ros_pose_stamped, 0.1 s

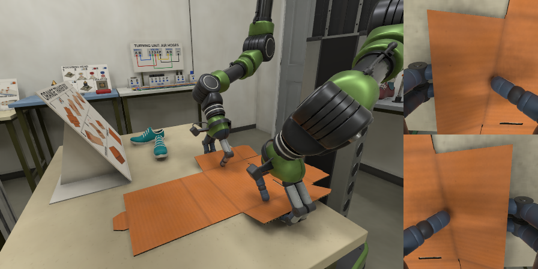R 472 -82 783, 3 2 -100, -19 -98 -3, 45, tips 0 -32 129, 12 30 131, -12 30 131. L 519 161 783, 3 -3 -100, -20 -98 2, 44, tips 0 31 129, 12 -30 130, -12 -30 130. Base. Camera 843 359 1086, -55 -77 -34, -80 59 -5
right_pose: {position: {x: 0.4719, y: -0.0823, z: 0.7832}, orientation: {x: -0.995, y: 0.096, z: -0.016, w: 0.012}}
right_gripper: {position: 0.0450}
right_thumb: {thumb_x: 0.0000, thumb_y: -0.0317, thumb_z: 0.1294}
right_index: {index_x: 0.0115, index_y: 0.0303, index_z: 0.1306}
right_middle: {middle_x: -0.0115, middle_y: 0.0305, middle_z: 0.1305}
left_pose: {position: {x: 0.5194, y: 0.1613, z: 0.7831}, orientation: {x: 0.995, y: -0.099, z: 0.014, w: 0.012}}
left_gripper: {position: 0.0440}
left_thumb: {thumb_x: 0.0000, thumb_y: 0.0309, thumb_z: 0.1291}
left_index: {index_x: 0.0115, index_y: -0.0301, index_z: 0.1303}
left_middle: {middle_x: -0.0115, middle_y: -0.0302, middle_z: 0.1305}
base: {forward: 0.0000, left: 0.0000, turn_left: 0.000}

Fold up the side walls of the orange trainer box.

right_pose: {position: {x: 0.4758, y: -0.0672, z: 0.7887}, orientation: {x: -0.992, y: 0.098, z: -0.031, w: -0.071}}
right_thumb: {thumb_x: 0.0000, thumb_y: -0.0321, thumb_z: 0.1294}
right_index: {index_x: 0.0115, index_y: 0.0304, index_z: 0.1306}
right_middle: {middle_x: -0.0115, middle_y: 0.0301, middle_z: 0.1306}
left_pose: {position: {x: 0.5180, y: 0.1462, z: 0.7886}, orientation: {x: 0.992, y: -0.096, z: 0.044, w: -0.068}}
left_gripper: {position: 0.0445}
left_thumb: {thumb_x: 0.0000, thumb_y: 0.0320, thumb_z: 0.1296}
left_index: {index_x: 0.0115, index_y: -0.0303, index_z: 0.1299}
left_middle: {middle_x: -0.0115, middle_y: -0.0304, middle_z: 0.1306}
base: {forward: 0.0000, left: 0.0001, turn_left: 0.000}
